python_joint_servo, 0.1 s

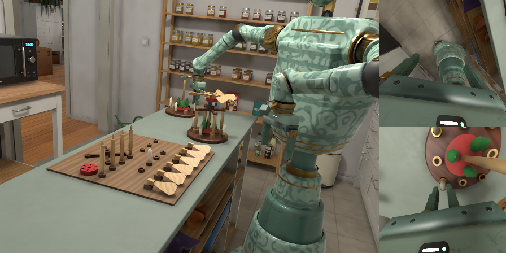R joints 34 98 -84 71 137 -51 -29, 183 -713 88, 0 0 -100, 3 -100 0, 20. L joints 86 45 -107 134 99 -94 119, 298 163 160, -1 0 -100, 0 -100 0, 110. Torso joints 418. Base. Camera 945 907 504, -40 -87 -30, -92 39 10
right.servo_j([0.588, 1.709, -1.470, 1.231, 2.389, -0.898, -0.514])
right.gripper.move(0.020)
left.servo_j([1.499, 0.788, -1.863, 2.336, 1.723, -1.632, 2.086])
left.gripper.move(0.110)
torso.move(0.418)
base.move(0.000, 0.000, 0.000)

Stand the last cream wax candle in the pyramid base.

right.servo_j([0.592, 1.771, -1.398, 1.314, 2.339, -0.963, -0.416])
left.servo_j([1.499, 0.788, -1.863, 2.335, 1.723, -1.631, 2.084])
